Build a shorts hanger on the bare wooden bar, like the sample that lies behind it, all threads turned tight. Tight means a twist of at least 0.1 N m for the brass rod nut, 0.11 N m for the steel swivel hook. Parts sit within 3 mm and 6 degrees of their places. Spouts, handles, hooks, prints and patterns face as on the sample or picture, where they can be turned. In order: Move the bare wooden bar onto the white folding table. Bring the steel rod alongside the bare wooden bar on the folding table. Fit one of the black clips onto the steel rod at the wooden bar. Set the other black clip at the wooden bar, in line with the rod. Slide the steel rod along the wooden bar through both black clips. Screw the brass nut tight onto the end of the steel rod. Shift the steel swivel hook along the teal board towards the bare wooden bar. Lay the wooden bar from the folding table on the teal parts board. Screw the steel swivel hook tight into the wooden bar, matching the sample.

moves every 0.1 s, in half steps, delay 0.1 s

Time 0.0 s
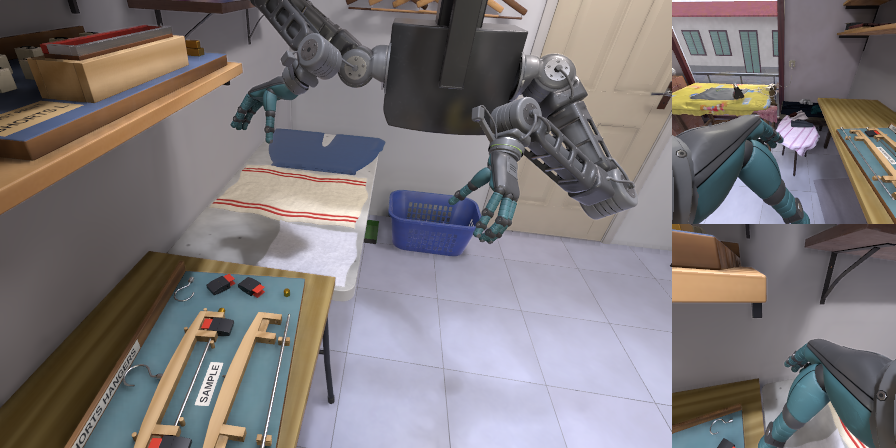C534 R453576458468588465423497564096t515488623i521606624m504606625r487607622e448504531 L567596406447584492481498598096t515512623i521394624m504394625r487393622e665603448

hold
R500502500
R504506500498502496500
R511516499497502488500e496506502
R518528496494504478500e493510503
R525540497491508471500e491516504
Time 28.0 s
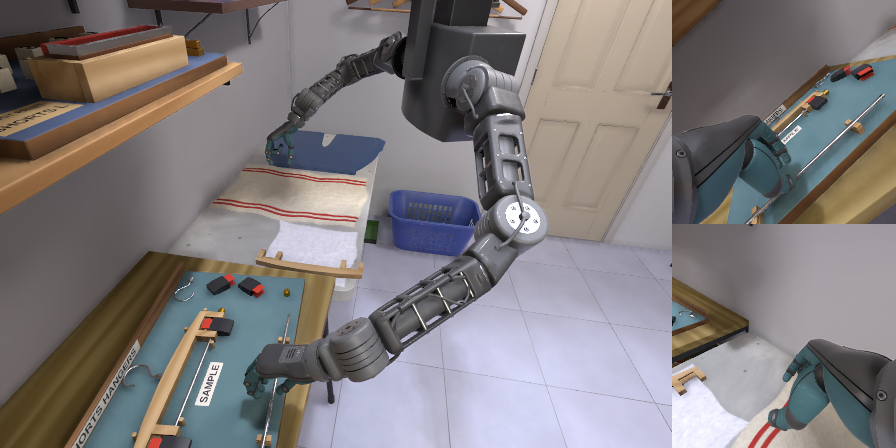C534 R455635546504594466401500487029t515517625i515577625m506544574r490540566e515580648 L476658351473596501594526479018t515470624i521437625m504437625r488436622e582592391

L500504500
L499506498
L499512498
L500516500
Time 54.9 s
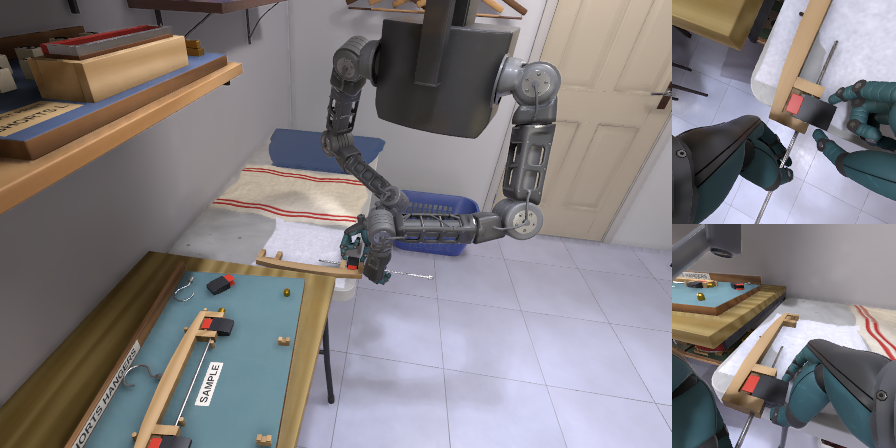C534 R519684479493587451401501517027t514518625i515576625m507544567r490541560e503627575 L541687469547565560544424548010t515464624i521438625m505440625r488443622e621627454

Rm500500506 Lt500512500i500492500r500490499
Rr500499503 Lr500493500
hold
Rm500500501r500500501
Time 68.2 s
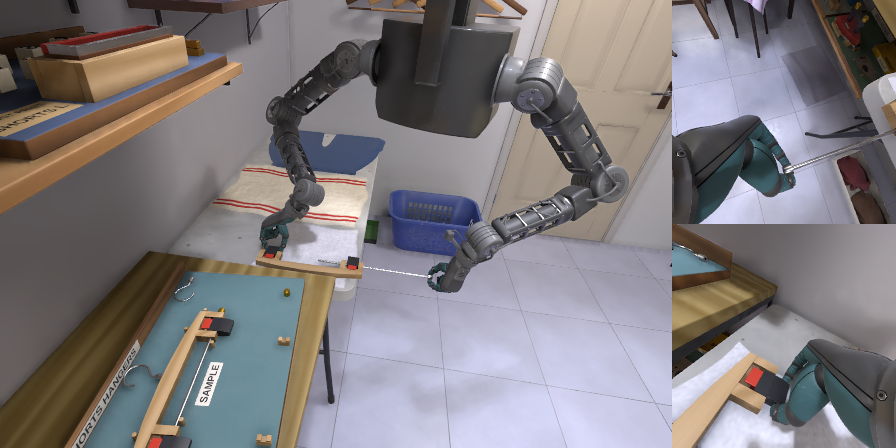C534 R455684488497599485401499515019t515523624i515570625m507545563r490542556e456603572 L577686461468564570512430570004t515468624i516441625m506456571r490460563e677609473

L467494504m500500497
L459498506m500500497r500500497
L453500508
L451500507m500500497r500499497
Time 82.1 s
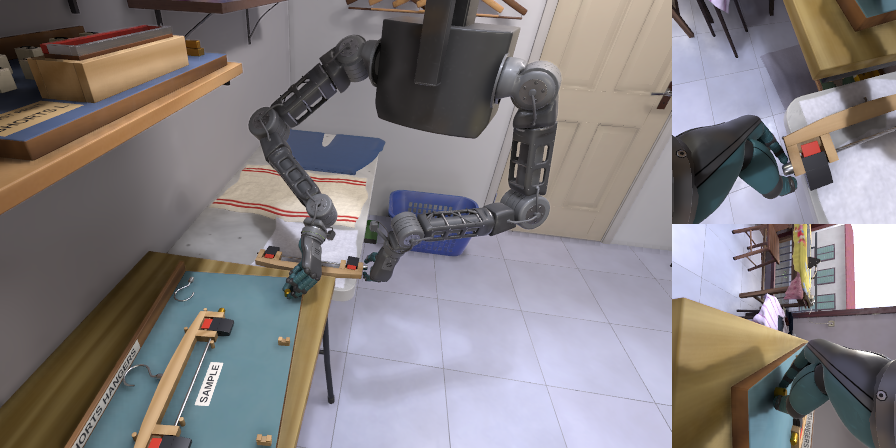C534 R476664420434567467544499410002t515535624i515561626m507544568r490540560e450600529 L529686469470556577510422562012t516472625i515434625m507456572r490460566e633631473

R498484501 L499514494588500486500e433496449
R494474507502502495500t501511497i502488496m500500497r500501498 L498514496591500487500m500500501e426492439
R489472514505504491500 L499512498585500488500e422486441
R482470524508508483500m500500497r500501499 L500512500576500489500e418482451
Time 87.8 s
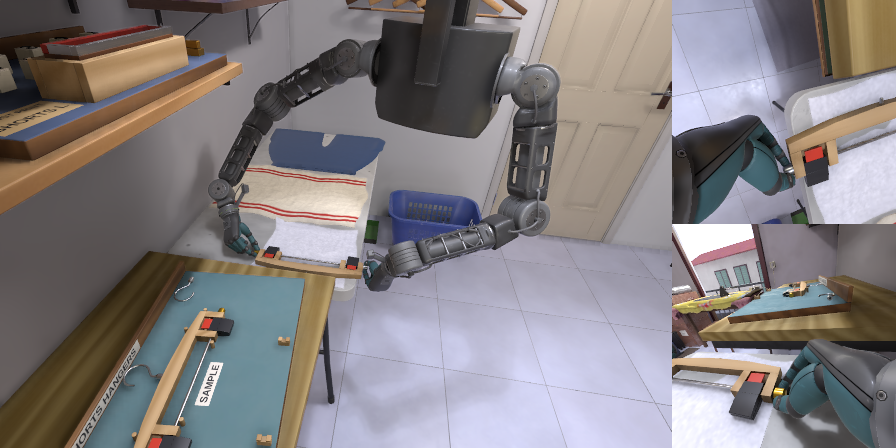C534 R441684482566574488482500402003t515535624i516560626m507544563r490542556e447592570 L529686468471538588507409542004t515467625i516441625m507455562r490457555e631629463

L501488511412500514500e544496519
L501492513416500514500e532500532
R500500500 L501494513418500513500e521504545
L500496515417500511500e513506551
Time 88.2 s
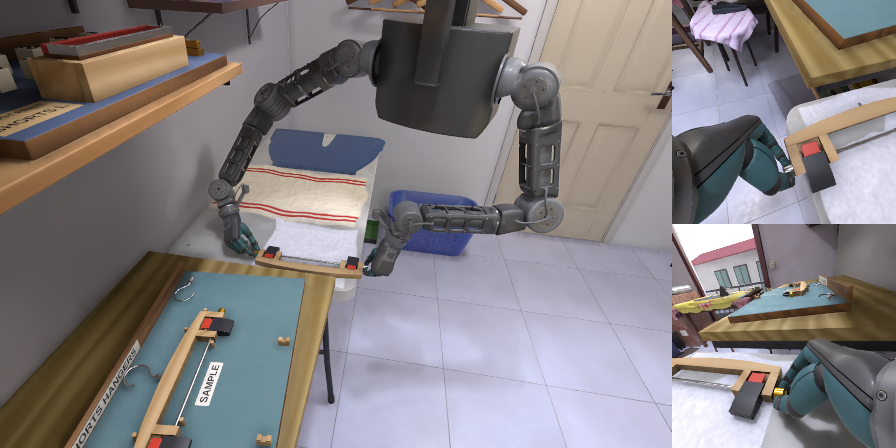C534 R442684482566574488482500402003t515535624i516560626m507544563r490542556e447592570 L529685469465580550514452587004t515467625i516441626m507455562r490457555e641628468

L500498515417500511500e504506551
L502502514417500511500e494506545
L501504513415500512500e482508537
L501506513409500513500e465512529
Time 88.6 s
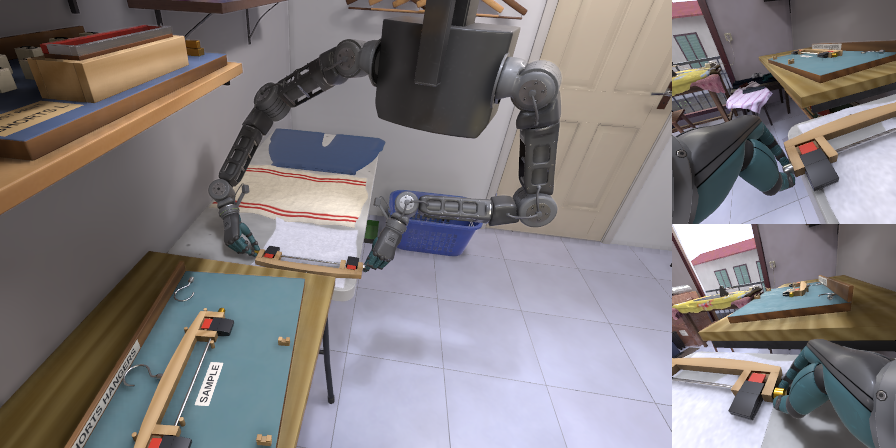C534 R442684482566574488482500402003t515535624i516560626m507544563r490542556e447592570 L530685470459591499516508598004t515467625i516441626m507455562r490457555e642629477

L500506515404500515500e445514525
L500508513406500515500e428512520
L501510511410500515500
L499510507422500512500
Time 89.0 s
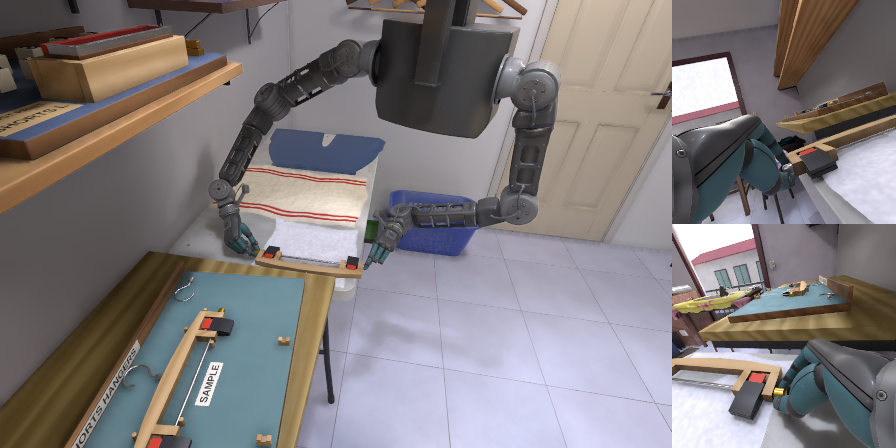C534 R442684483566574488482500402003t515535624i516560626m507544563r490542556e447592570 L530685471450563441511572568004t515467625i516441626m507455562r490457555e628632484

L498508505434500510500
L499506503459500506500
L500504500481500502500
hold
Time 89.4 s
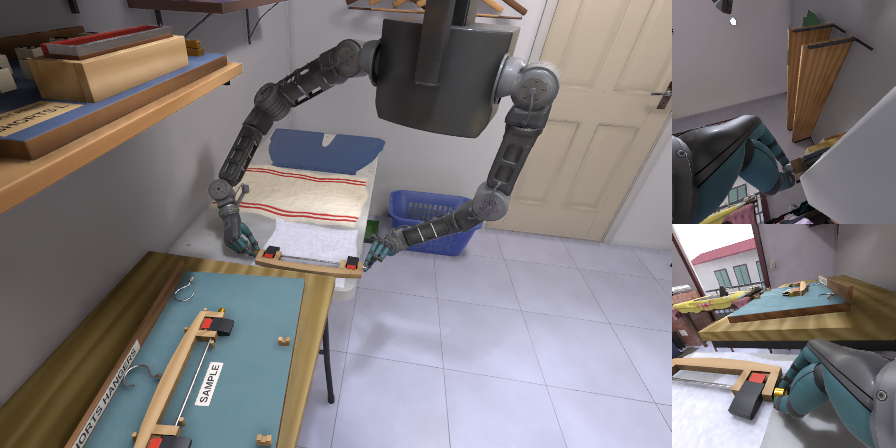C534 R441684482566574488482500402003t515535624i516560626m507544563r490542556e447592570 L529686471447533422506593536004t515467624i516441626m507455562r490457555e616632487

hold
hold
hold
Lt501492498i501507497
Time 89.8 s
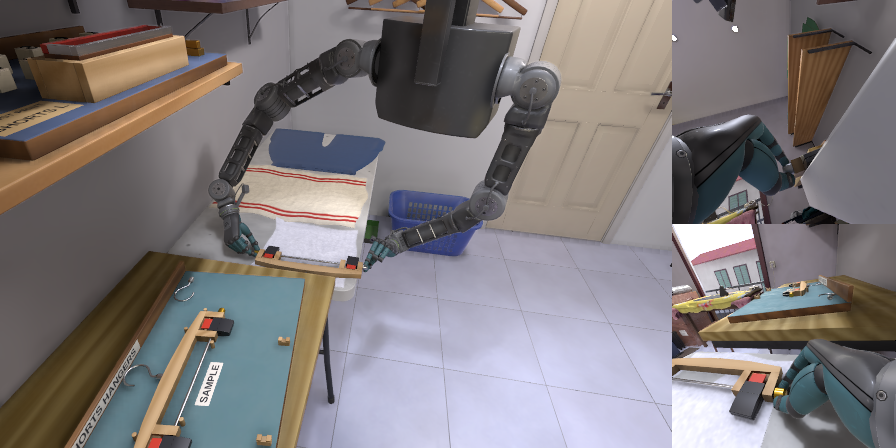C534 R441684482566574488482500402003t515535624i516560626m507544563r490542556e447592570 L530686471447532421506594534004t515467624i516441626m507455562r490457555e615632488

Lt500499500i500501500
Lt500502500i500498500
Lt500504500i500497500
Lt500505500i499494500m500500502r500501502
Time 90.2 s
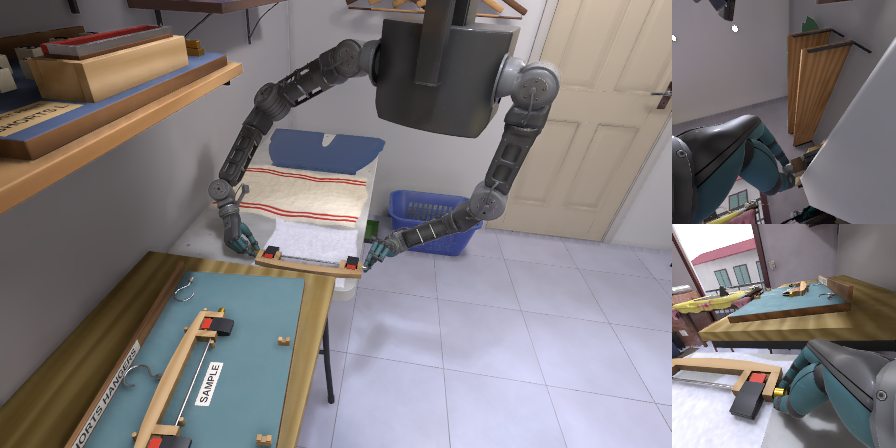C534 R441684482566574488482500402003t515535624i516560626m507544563r490542556e447592570 L530686471447532421506594534006t515468625i516439626m507455562r490457555e615632488

Li499495500r500501505
Lt500502500m500501507r500503506
Li500500499m500501508r500502506
L499498498508500498500i500501500r500501505
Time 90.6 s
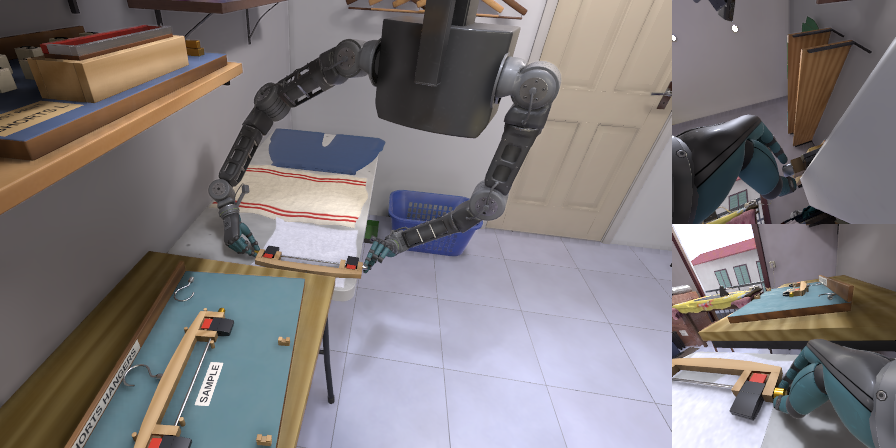C534 R442684482566574488482500402003t515535624i516560626m507544563r490542556e447592570 L530686471447532421506594534013t514473625i515433626m507456567r490459561e615632488

L499496498531500495500t500499500m499499503r500500504
L500494496553500491500m499500502
L501492493572500489500
L499490489582500487500m500500502
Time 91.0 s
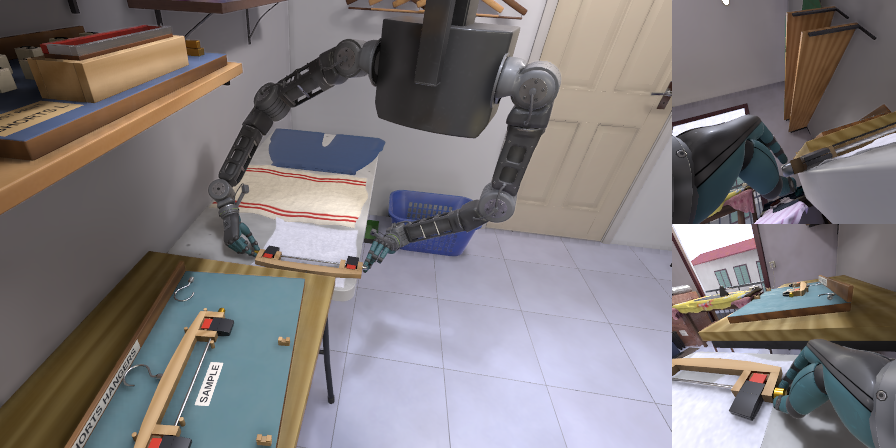C534 R441684482566574488482500402003t515535624i516560626m507544563r490542556e447592570 L529686471449548429509585552012t515472625i515434626m506456572r490460566e624632485

L497488488591500487500m500500502e577488480
L496490486593500488500e562488481
L496492486591500487500e548490504
L496494486586500487500e531494521
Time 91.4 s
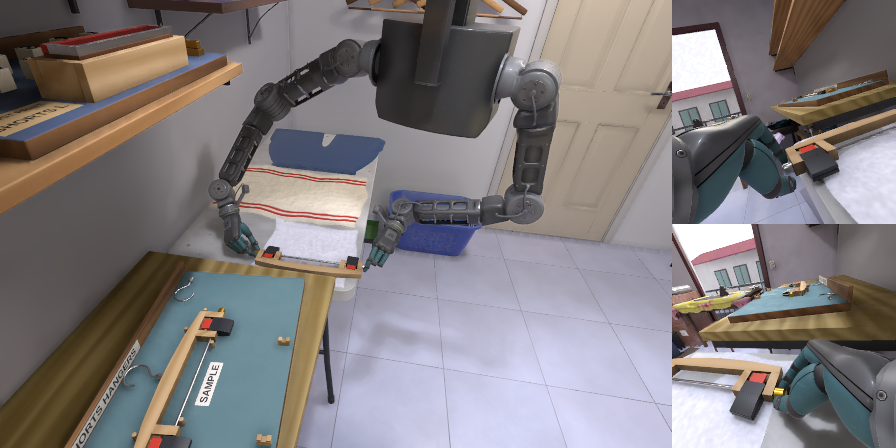C534 R442684482566574488482500402003t515535624i516560626m507544563r490542556e447592570 L529686470456587479515531594012t515472625i515434626m506456574r490460566e641630482

L498498490583498489500e512496503
L499502487581498489500
L498504486578500488500
R499500498 L499506487581500489500
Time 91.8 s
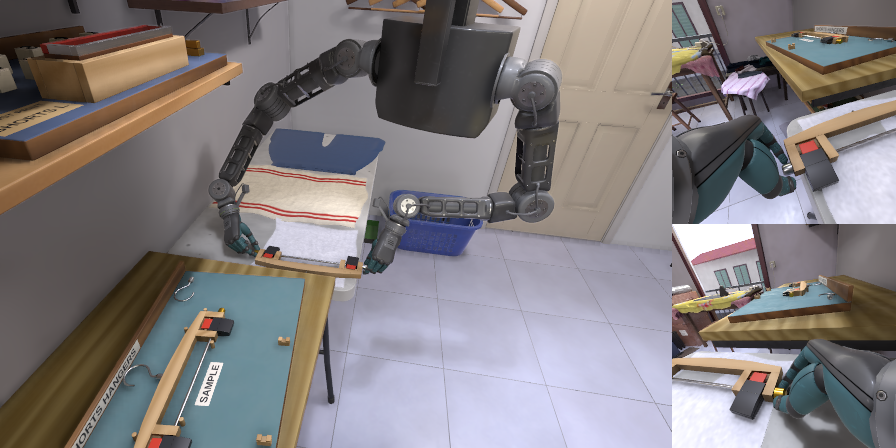C534 R442684482566574488482500402003t515535624i516560626m507544563r490542556e447592570 L529686469463588530514473595012t515472625i515434626m506456574r490460566e642630480

L498508492583500489500
L498510492588500486500
L498512492594502485500
L498514492599500486500
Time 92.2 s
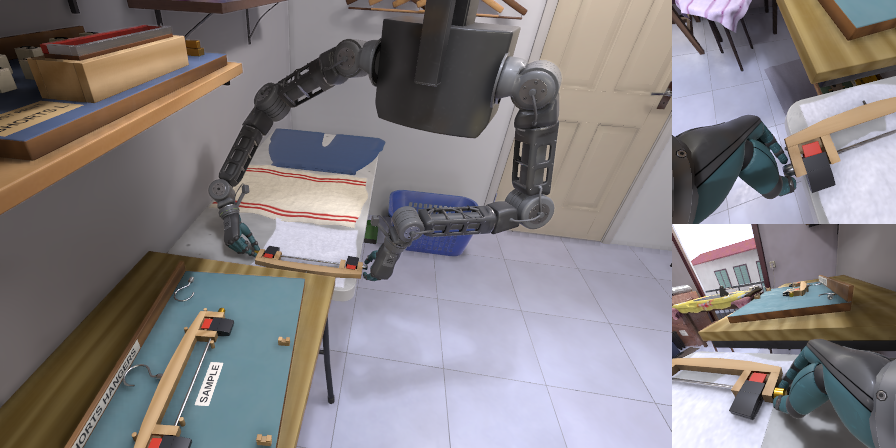C534 R442684482566574488482500402003t515535624i516560626m507544563r490542556e447592570 L529686469469558575510424564012t515472625i515434626m506456574r490460566e634630471

Rt503511497i502488496m500501500r500501499 L498516496601500485500e423498447
L498516501593500486500e420492444
L499512498580500488500
L501512502572500489500
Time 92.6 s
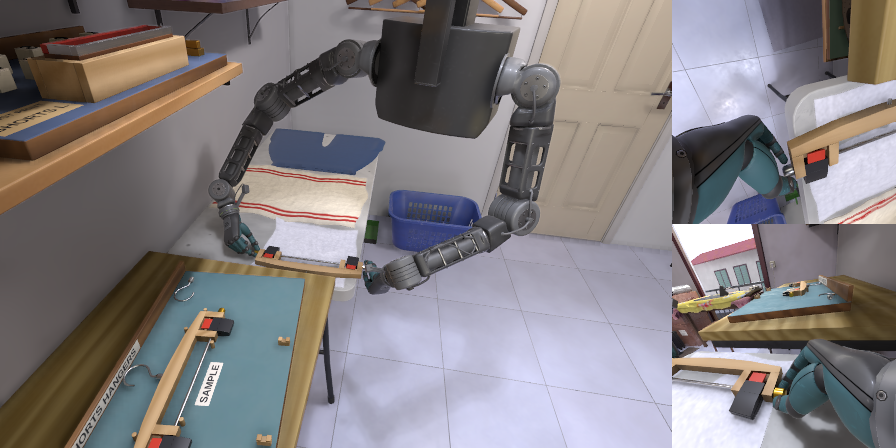C534 R441684482566574488482500402003t516535625i516560626m507545563r490543556e447592570 L529686469471502596502400502012t515472625i515434626m506456574r490460566e618629462

L500510504562500491500
L500510504549500493500
L502508504539500493500
L503506503523500494500
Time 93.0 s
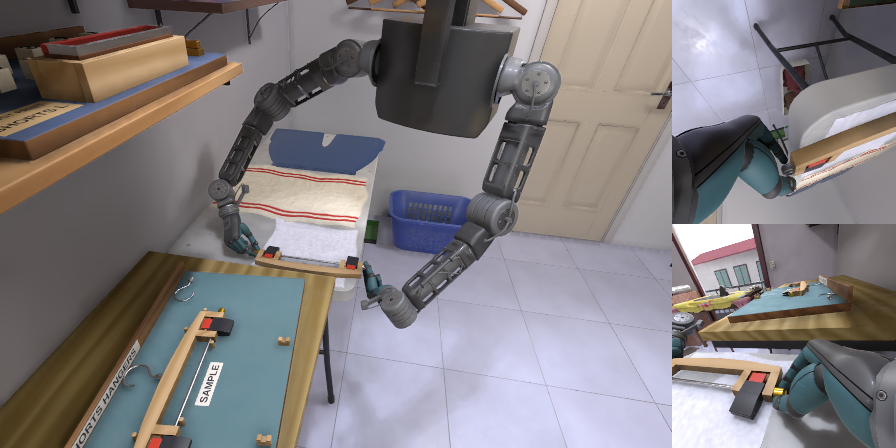C534 R441684482566574488482500402003t516535625i516560626m507545563r490543556e447592570 L528687469471467590498406465012t515472625i515434626m506456574r490460566e604626458

L503502501
hold
hold
hold
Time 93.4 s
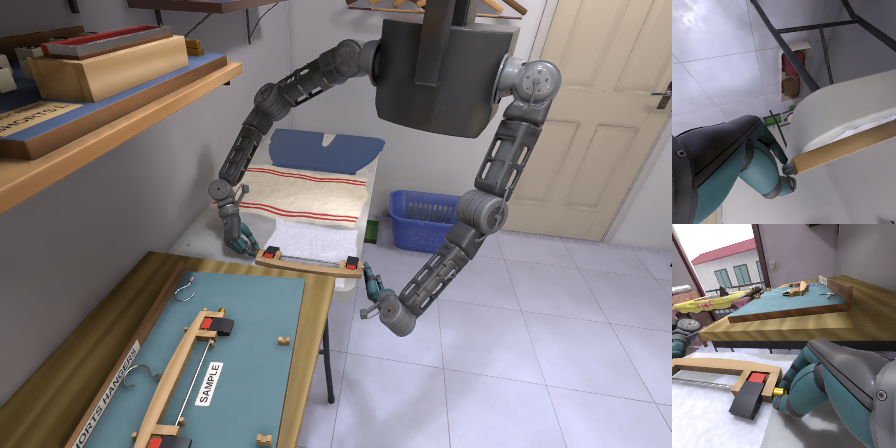C534 R441684482566574488482500402003t516535625i516560626m507545563r490543556e447592570 L529687469470459586495411455011t515472625i515434626m506456574r490460566e598624456

Rt501511497 Lt500498500i500502500
Lt501494500i501506500
Li501506500
L500502500500502500500t500494500i500507500
